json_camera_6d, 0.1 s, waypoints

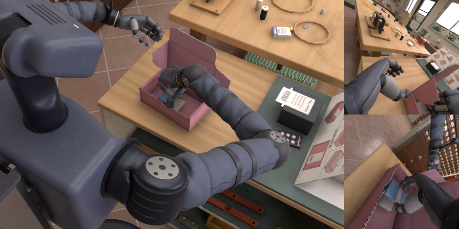R 1 -79 1249, 13 38 92, -78 -53 33, 44, tips 14 17 124, 23 76 125, 6 76 125, -10 42 56, -22 42 51. L -71 -276 1309, 62 78 -9, -70 49 -51, 52, tips 15 -14 124, 21 -80 126, 4 -81 126, -12 -81 122, -27 -83 109. Base. Camera 1800, 3 -62 -78
{"right": {"position": [0.001, -0.079, 1.249], "rotation": [-0.609, 0.759, -0.230, -0.783, -0.528, 0.330], "gripper": 0.044, "thumb": [0.014, 0.017, 0.124], "index": [0.023, 0.076, 0.125], "middle": [0.006, 0.076, 0.125], "ring": [-0.010, 0.042, 0.056], "little": [-0.022, 0.042, 0.051]}, "left": {"position": [-0.071, -0.276, 1.309], "rotation": [0.356, -0.382, -0.852, -0.701, 0.494, -0.515], "gripper": 0.052, "thumb": [0.015, -0.014, 0.124], "index": [0.021, -0.080, 0.126], "middle": [0.004, -0.081, 0.126], "ring": [-0.012, -0.081, 0.122], "little": [-0.027, -0.083, 0.109]}, "base": [0.000, 0.000, 0.000]}

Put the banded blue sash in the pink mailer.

{"right": {"position": [0.002, -0.063, 1.275], "rotation": [-0.610, 0.760, -0.226, -0.782, -0.531, 0.327], "gripper": 0.030, "thumb": [0.014, 0.024, 0.124], "index": [0.023, 0.073, 0.125], "middle": [0.006, 0.073, 0.125], "ring": [-0.010, 0.042, 0.057], "little": [-0.022, 0.042, 0.051]}, "left": {"position": [-0.071, -0.275, 1.309], "rotation": [0.360, -0.382, -0.851, -0.700, 0.493, -0.517], "gripper": 0.052, "thumb": [0.015, -0.014, 0.124], "index": [0.021, -0.079, 0.126], "middle": [0.004, -0.081, 0.126], "ring": [-0.012, -0.081, 0.122], "little": [-0.027, -0.083, 0.109]}, "base": [0.000, 0.000, 0.000]}
